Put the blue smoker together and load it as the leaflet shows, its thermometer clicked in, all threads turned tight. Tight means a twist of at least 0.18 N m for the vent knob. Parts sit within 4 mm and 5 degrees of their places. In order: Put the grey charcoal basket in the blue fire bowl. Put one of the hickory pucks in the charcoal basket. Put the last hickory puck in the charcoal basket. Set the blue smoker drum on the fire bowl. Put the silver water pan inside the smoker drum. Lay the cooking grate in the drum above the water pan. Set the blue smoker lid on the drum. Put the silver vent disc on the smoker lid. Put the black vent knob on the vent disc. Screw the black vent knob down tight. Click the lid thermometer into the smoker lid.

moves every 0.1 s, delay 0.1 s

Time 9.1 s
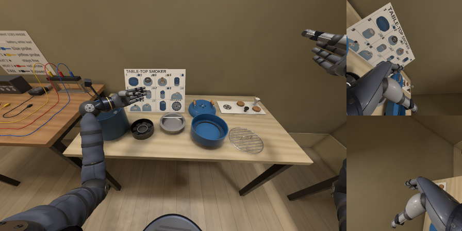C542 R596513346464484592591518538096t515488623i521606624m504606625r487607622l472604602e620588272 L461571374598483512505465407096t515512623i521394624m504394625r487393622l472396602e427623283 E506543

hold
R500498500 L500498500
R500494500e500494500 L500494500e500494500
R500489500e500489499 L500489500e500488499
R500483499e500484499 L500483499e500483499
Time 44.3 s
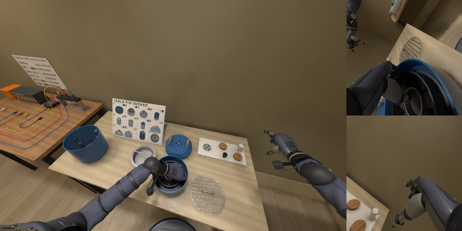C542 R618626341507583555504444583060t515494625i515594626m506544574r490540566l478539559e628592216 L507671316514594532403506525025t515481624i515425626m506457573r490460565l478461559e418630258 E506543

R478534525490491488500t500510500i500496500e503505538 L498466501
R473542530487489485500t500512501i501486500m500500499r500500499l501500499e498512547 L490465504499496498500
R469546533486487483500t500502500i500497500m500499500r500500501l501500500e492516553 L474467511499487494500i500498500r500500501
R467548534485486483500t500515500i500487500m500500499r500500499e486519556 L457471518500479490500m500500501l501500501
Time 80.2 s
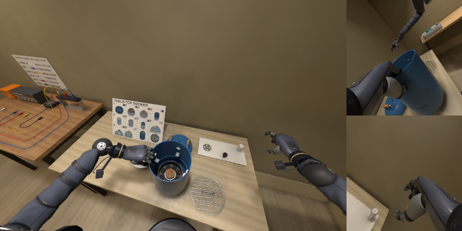C542 R620624339505582557507443582042t515508625i515586625m506544574r490540566l479540559e631586214 L472636314545589500411545500000t515461623i520446624m503450625r488445620l473433608e390614250 E506543

Lt500503500i500497500m500497500r500497500l500496500
Lt500503500i500497500m500497500r500496500l500495500
Lt500508500i500490500m500487500r500491501l500491501
Lt500509501i501491501r500493501l500495501
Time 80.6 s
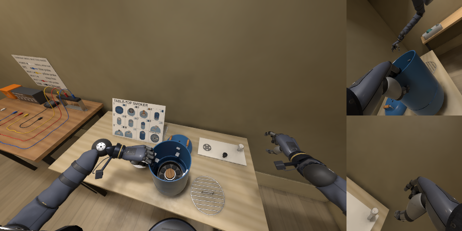C542 R620624339505582557507443582042t515508625i515586625m506544574r490540566l479540559e631586214 L472636314546589500411546500006t515465623i520442624m503446625r488441620l473429608e390614249 E506543

Lt500506501i501494501r500495501l500499500
Lt500502501m501497501l500504500
L500499500r500499500l500506500
L501492500l500506500
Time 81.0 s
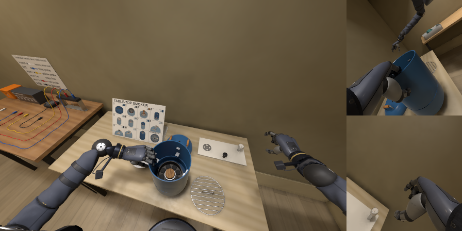C542 R620624339505582557507443582042t515508625i515586625m506544574r490540566l479540559e631586214 L471636314547589500411547500023t515472624i521435625m504435625r488435621l473427609e389614249 E506543

L501482500500500501500
L501471500
L500465500t500502500i500498500m500498499r500498500l500499500
L496467508499494500500
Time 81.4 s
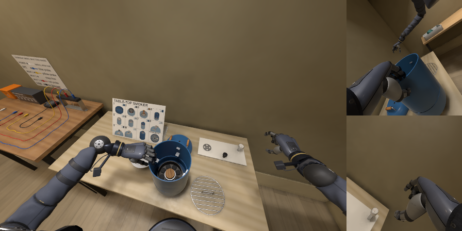C542 R620624339505582557507443582042t515508625i515586625m506544574r490540566l479540559e631586214 L472629314546589500411546500022t515472624i521435625m504435626r488434621l473432609e388612252 E506543

L489475518498487501500m500498500
L482495530496478502500
L476517541495471502500
L474534545495467502500
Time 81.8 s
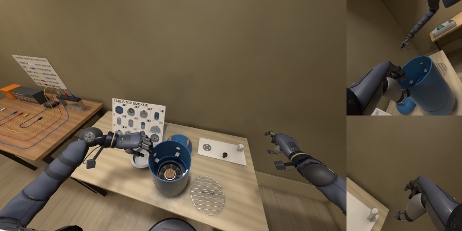C542 R620624339505582557507443582042t515508625i515586625m506544574r490540566l479540559e631586214 L466620324543590507413543477026t515474624i521433625m504432625r488432621l473431609e384609252 E506543

L475543543496466503500
L478550538496465503500e517519484
L482555532495465503500e528527483
L487557523495467504500e538532481
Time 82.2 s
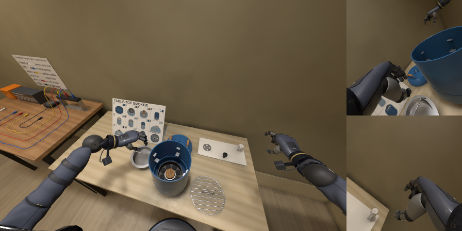C542 R620624339505582557507443582042t515508625i515586625m506544574r490540566l479540559e631586214 L456639342533592519434537434026t515474624i521433625m504432625r488432621l473431609e392616246 E506543

L492554516496470504500e547534480
L496545509498477503500e546529482
L498533503498483502500
L499520501499490502500
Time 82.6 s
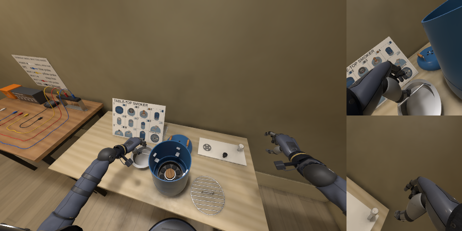C542 R620624339505582557507443582042t515508625i515586625m506544574r490540566l479540559e631586214 L452658348522594524461531414026t515474624i521433625m504432625r488432621l473431609e405626241 E506543

L500508500
hold
hold
hold
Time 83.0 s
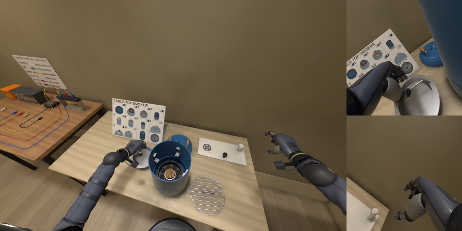C542 R620624339505582557507443582042t515508625i515586625m506544574r490540566l479540559e631586214 L451663348518595525468530410026t515474624i521433625m504432625r488432621l473431609e412629239 E506543

L500511500
L500522500500499500500
L499523500
L499518500
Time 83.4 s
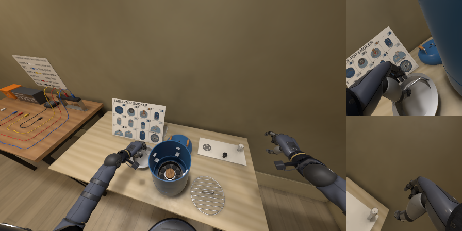C542 R620624339505582557507443582042t515508625i515586625m506544574r490540566l479540559e631586214 L451669348518595525469530410026t515474624i521433625m504432625r488432621l473431609e413629238 E506543

L500510500
L500504500
L500500500
Lt500496500i500503500m500504500r500503500l500504500
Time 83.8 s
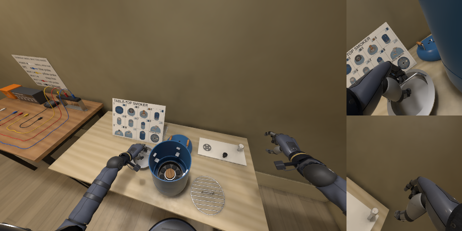C542 R620624339505582557507443582042t515508625i515586625m506544574r490540566l479540559e631586214 L451673348518595525469530410026t515474624i521433625m504432625r488432621l473431609e413629238 E506543

Li500504500m500505500r500504500
Lt500496500m500505500r500504500l500505500
Lt500496500i500504500m500505500r500504500l500504500
Li500504500m500505500r500504500l500504500
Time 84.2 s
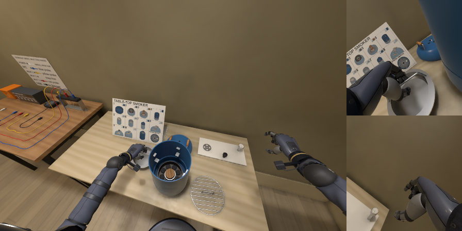C542 R620624339505582557507443582042t515508625i515586625m506544574r490540566l479540559e631586214 L451673348518595525469530410017t515470624i521437625m504438625r488437621l473436609e413629238 E506543

Lt500497500i500504500m500505500r500504500l500504500
Lt500496500i500504500m500505500r500504500l500504500
Li500504500m500505500r500504500l500504500
Lt500496500i500504500m500505500r500504500l500504500
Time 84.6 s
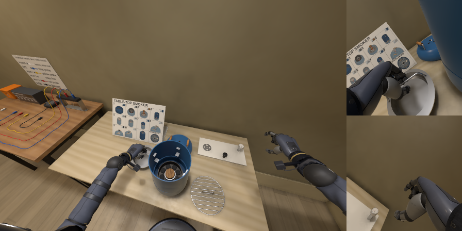C542 R620624339505582557507443582042t515508625i515586625m506544574r490540566l479540559e631586214 L451673348518595525469530410007t515465624i521442625m504444626r488442621l473441609e413629238 E506543

Lt500496500i500505500m500505500r500504500l500504500
Lt500496500i500505500r500504500l500504500
Lt500496500i500505500r500504500l500504500
L500499500t500496500i501500500r500504500
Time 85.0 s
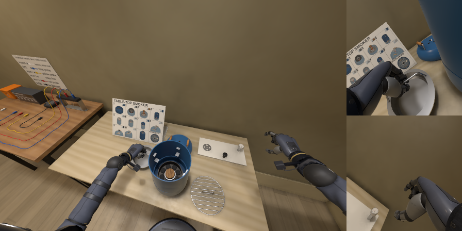C542 R620624339505582557507443582042t515508625i515586625m506544574r490540566l479540559e631586214 L451673348518595526469530410000t515461624i521446626m504449626r488446621l473445609e413629238 E506543

L500492500i500501499l500502500
L500484500t500496498i500504498m500502499r500505500l500504500
L500477500t501488495i499508497m500504498
L500474499t502481492i499511496m500505497r500502499
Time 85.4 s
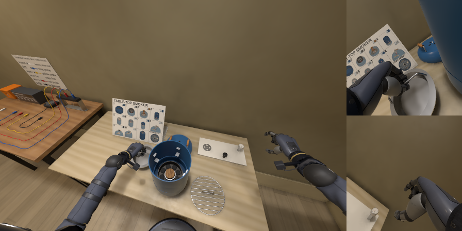C542 R620624339505582557507443582042t515508625i515586625m506544574r490540566l479540559e631586214 L451667348518595525469530410000t515460624i521448625m504451625r488451622l472450609e412629238 E506543

L499482500t502482493r500503499
L500493500t501484493
Lt501485494m501503499
Li499511496r501503499
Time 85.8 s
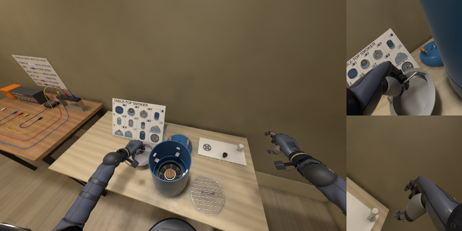C542 R620624339505582557507443582042t515508625i515586625m506544574r490540566l479540559e631586214 L451663348518595525469530410000t516457623i521448625m504452624r487452622l473451609e412629238 E506543

Lt501486494
hold
hold
L499488503501504500500
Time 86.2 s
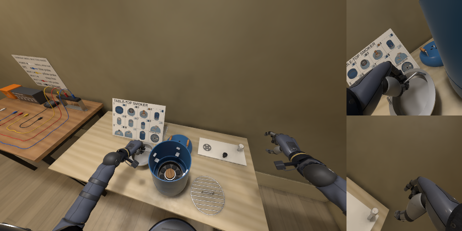C542 R620624339505582557507443582042t515508625i515586625m506544574r490540566l479540559e631586214 L451663348518595525469530410000t516458623i520448625m505452624r488453622l473451609e412629238 E506543

L499475508501508500500
L499458513501513501500
L499447516500517501500e469479540
L501440517500519501500
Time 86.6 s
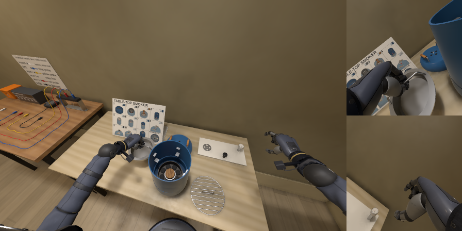C542 R620624339505582557507443582042t515508625i515586625m506544574r490540566l479540559e631586214 L451647353521595523453531417000t516458623i520448625m505452624r488453621l473451609e401623250 E506543

L506437515501520501500
L512437511501520502500
L517438506501520502500
L525442497501520501500
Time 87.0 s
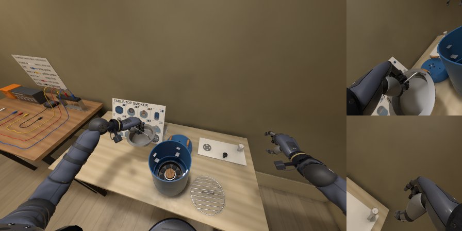C542 R620624339505582557507443582042t515508625i515586625m506544574r490540566l479540559e631586214 L456621358525595517430530435000t516458623i520448625m505452624r488453622l473451609e393612270 E506543

L532447489500520501500
L540458479500520501500
L545470470501520501500e518497526
L546483461501520501500
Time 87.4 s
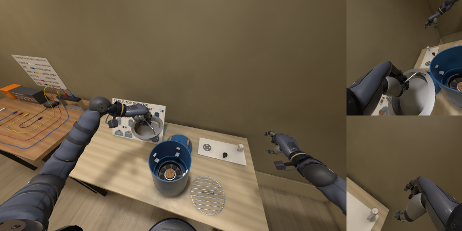C542 R620624339505582557507443582042t515508625i515586625m506544574r490540566l479540559e631586214 L472603349527596510413529459000t516458623i520448625m505452624r488453621l473451609e398606284 E506543

L544492456501519501500
L540501452500519501500t500486495r500502499
L536507450500520501500
L529510452500518501500
